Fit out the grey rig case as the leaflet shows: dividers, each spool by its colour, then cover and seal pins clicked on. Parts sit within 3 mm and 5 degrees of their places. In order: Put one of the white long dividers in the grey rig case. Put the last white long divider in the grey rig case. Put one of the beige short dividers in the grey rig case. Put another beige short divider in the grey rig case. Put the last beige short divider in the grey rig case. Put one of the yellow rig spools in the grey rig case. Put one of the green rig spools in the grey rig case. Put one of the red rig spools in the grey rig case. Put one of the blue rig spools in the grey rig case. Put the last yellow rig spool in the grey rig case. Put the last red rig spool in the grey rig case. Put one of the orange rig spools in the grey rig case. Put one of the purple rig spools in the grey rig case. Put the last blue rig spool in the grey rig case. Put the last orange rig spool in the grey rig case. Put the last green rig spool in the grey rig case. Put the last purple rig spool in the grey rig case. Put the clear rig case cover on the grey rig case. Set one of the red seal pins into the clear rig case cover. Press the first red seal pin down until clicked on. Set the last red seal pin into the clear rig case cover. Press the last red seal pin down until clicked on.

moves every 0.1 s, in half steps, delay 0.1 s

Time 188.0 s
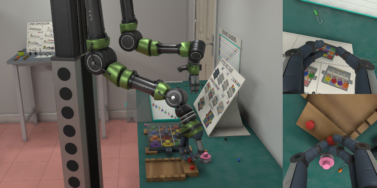C519 R546671563500600500428500569001t500489644i512514647m488501643e460586611 L567651707500600500488500599023t500521645i512480647m488480646e488586719

R481444578500486503500
R473446615500480503500
R466448640500476506500
R464450652500474506500
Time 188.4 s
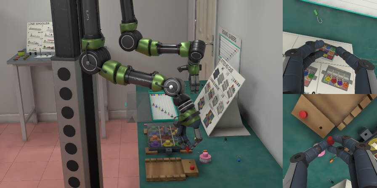C519 R544662573499600500424500565001t500489644i512514647m488501643e452586615 L567651707500600500488500599023t500521645i512480647m488480646e488586719

R463454658501474504500
R463464663501472504500
R463476666502472506500
R461492668502472506500
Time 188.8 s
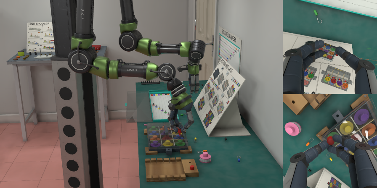C519 R539655597497600498415498553001t500489644i512514647m488501643e440585615 L566651707500600500488500599023t500521645i512480647m488480646e488586719

R461504668502472506500
R461516665502472506500
R463526663502472506500t500506498i500488496
R465534651502474506500
